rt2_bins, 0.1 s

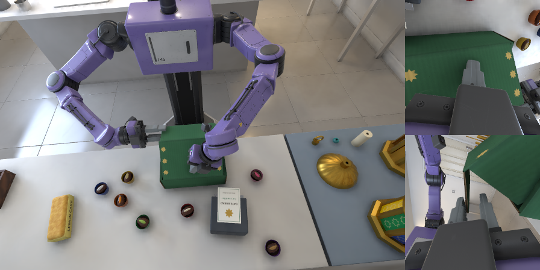R 472 -49 158, 0 100 0, 43 0 -90, 26. L 613 53 135, -6 -42 -91, -12 -90 42, 0. Base. Camera 885 91 777, -53 0 -85, 7 100 -4

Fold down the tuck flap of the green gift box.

0 127 121 130 122 135 127 185 128 128 128 128 128 128 255 128 128 128
